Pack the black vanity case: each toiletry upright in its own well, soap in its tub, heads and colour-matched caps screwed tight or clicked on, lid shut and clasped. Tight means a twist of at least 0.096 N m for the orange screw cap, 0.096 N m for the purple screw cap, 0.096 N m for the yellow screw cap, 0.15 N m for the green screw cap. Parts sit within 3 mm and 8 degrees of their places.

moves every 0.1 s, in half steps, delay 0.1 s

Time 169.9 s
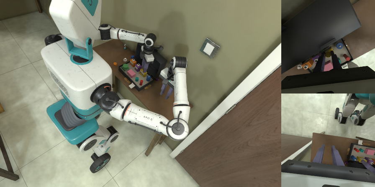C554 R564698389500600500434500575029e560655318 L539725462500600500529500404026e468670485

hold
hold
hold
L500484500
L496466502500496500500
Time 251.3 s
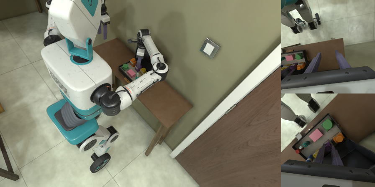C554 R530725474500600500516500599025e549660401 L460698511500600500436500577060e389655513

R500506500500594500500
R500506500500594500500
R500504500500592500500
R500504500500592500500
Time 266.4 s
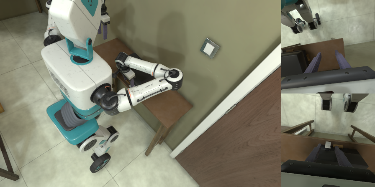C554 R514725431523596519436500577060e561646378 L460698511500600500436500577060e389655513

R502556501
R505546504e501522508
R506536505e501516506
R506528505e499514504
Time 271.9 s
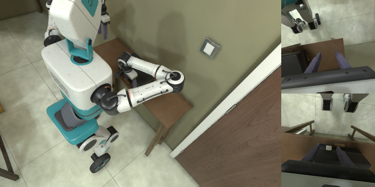C554 R517725430521596518436500577073e562645373 L460698511499600500436500577060e390656513

R512406448485500519500
R512406448482500519500
R511410452483500517500e496476445
R510416456486500514500
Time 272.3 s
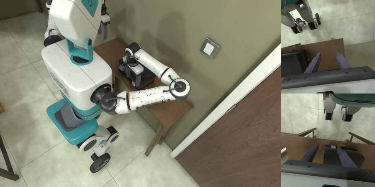C554 R518703417508599508436499577080e563640357 L460698511500600500436500577060e390656513

R509436466490500510500
R508460478495500506500
R503480490
hold
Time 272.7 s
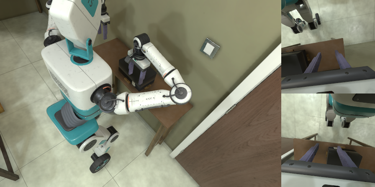C554 R520689410500600501436499577080e562637349 L460698511500600500436500577060e390656513

hold
hold
hold
hold
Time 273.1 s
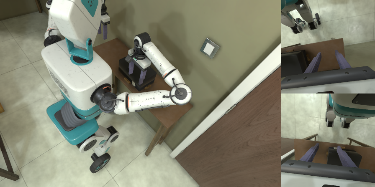C554 R520688410500600501436499577080e562637349 L460698511499600500436500577060e390656513

hold
hold
hold
hold
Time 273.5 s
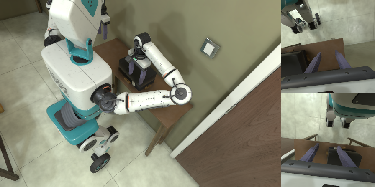C554 R520688410500600501436499577080e562637349 L460698511499600500436500577060e390656513

hold
hold
hold
hold
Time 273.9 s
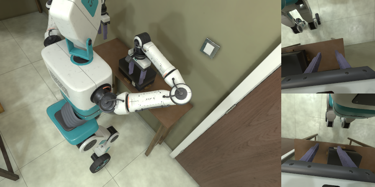C554 R520688410500600501436499577080e562637349 L460698511499600500436500577060e390656513

done
